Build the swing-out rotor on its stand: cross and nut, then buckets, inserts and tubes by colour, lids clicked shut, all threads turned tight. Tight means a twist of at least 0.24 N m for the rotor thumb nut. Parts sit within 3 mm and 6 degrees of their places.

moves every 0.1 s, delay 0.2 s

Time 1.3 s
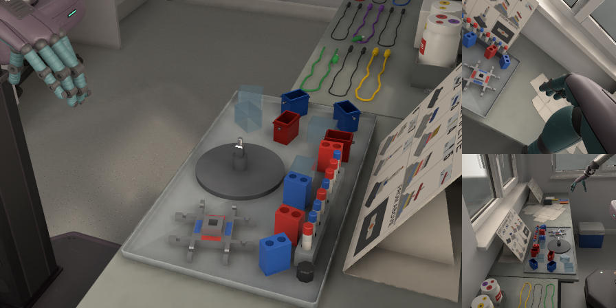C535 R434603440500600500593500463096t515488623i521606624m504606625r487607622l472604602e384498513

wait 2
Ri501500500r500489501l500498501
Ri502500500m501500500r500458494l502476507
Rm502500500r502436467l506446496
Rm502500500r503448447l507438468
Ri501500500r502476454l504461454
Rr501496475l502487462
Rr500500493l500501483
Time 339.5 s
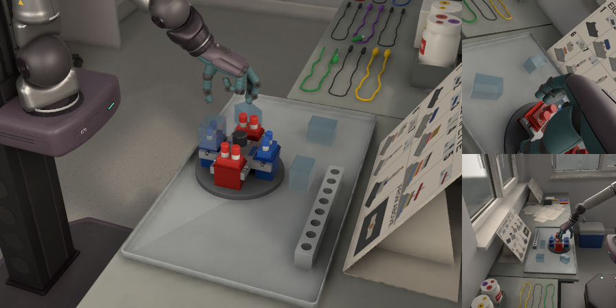C535 R500660531500600501599500512068t514505624i523589626m506589625r490540566l479539560e402561546

R515505536499477499500
R514508534500477500500
R514512533500478500500
R512521528500483500500
R509529523500489499500
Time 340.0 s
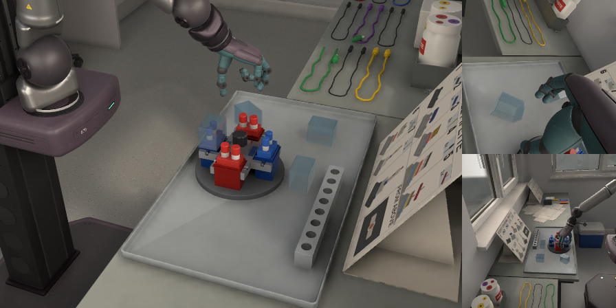C535 R507663546499600500590500543068t514505624i523589626m506589625r490540566l479539560e411563539

R506531515
R502527508
R500517503
hold
hold
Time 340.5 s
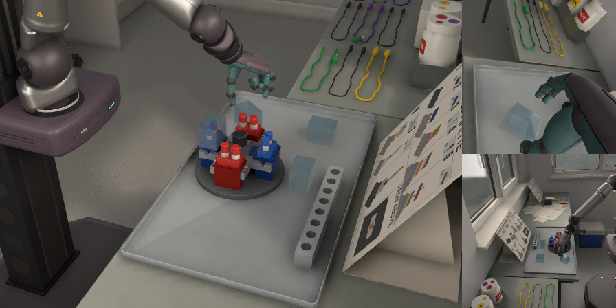C535 R510674552500600500585500552068t514505624i523589626m506589625r490540566l479539560e420566532

R499500499
hold
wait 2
R499506500t501506500i500495500m500494500
R499513500500499500500t501512500i500489500m500488500
R499521500t500512500i500489500m500488500
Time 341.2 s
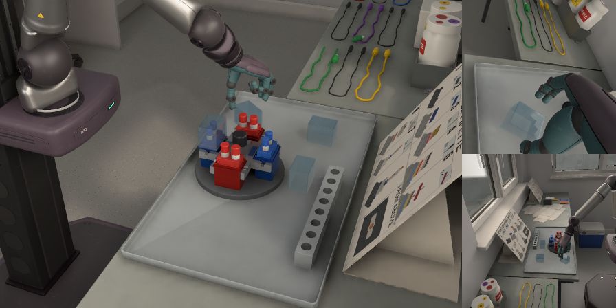C535 R510675552500600500586500552067t515506624i523588626m506588625r490540566l479539560e421566532

R499523500t500511500i500489500m500488500
R499516500t500510500i500488500m500488500
R499507499t500509500i500490500m500495500
Rt500498500i500499500m500499500
R498500499t501515496i499493498m500493497r500500499l500500499
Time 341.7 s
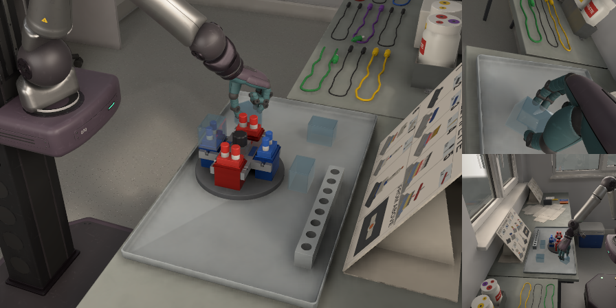C535 R510682552500600500585500553037t515520625i524572626m506572626r490540566l479539560e426569527

Rt503531490i498485495m499484494r500500497l500500497
R498500500t504543482i498478493m499479491
Rt504541483r500500497
Rt504542482i498477493m500478491r500500497l501501498
Rl501501498
R499498500r500500497l501501498
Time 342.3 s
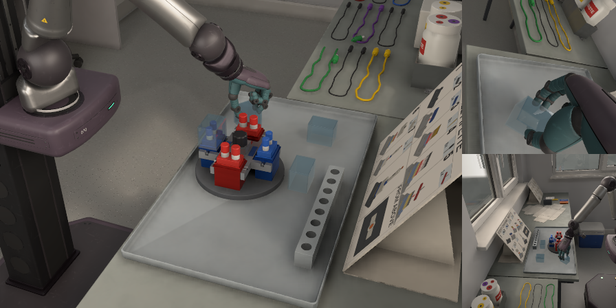C535 R510682552500600500585500553034t515522624i523572625m506571625r490540563l479539557e425569527

R499492500r500500497l500500498
R499482499500498500500
R499467499500494500500r500501497l500500498
R499454498500490500500
R498444491500487500500
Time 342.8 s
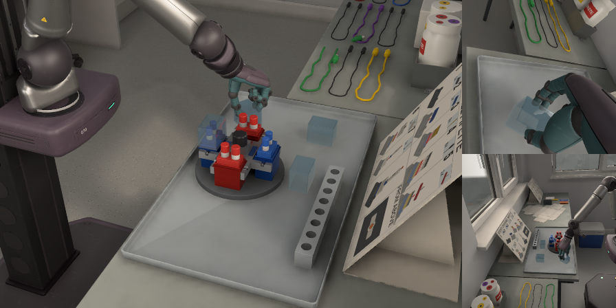C535 R510679552500600500584500554034t515522624i524571625m507571625r490540559l479540554e423567529

R496442482500485500500r499501499l500501498
R493448467500484500500
R491458454500484500500
R490470443500484500500t505542482r500501499
R489479438500484500500
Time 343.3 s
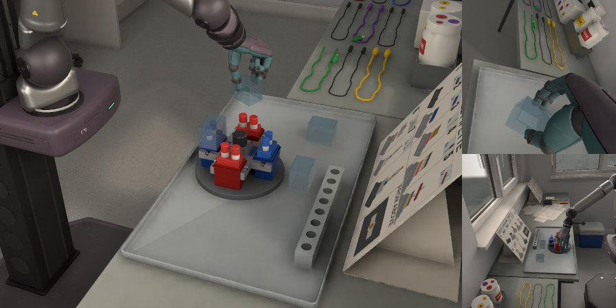C535 R509658546500600500573500569034t515522624i524571625m507571625r490542557l478541551e414564533

R488485435500483501500
R488487435500483501500
R488487435500484500500
R489487435500484500500
R488488436500484500500
